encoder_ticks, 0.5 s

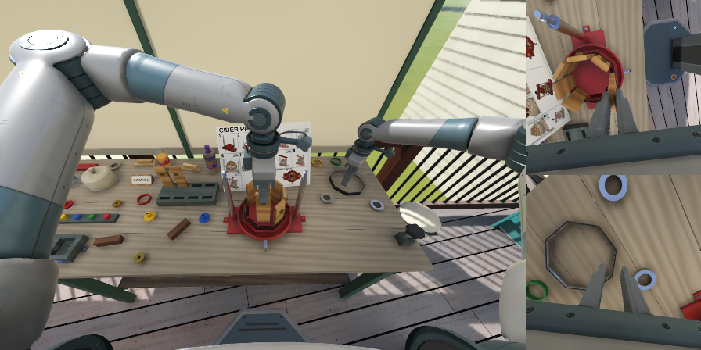R joints 96 48 -118 87 96 -67 -12, 650 -384 81, 0 0 -100, -75 66 0, 28. L joints 106 16 -96 120 -77 81 13, 439 -11 260, 0 1 -100, -100 0 0, 11. Torso joints 738. Base. Head -1 46. Camera 137 -5 664, 69 -1 -72, -2 -100 0
3145,2598,702,3039,3137,1288,1910,28,3259,2225,951,3414,1170,2968,2192,11,738,0,0,2048,2035,2572

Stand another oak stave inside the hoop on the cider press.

3146,2599,702,3040,3137,1288,1910,28,3236,2210,931,3408,1134,2949,2201,0,737,0,0,2048,2035,2572
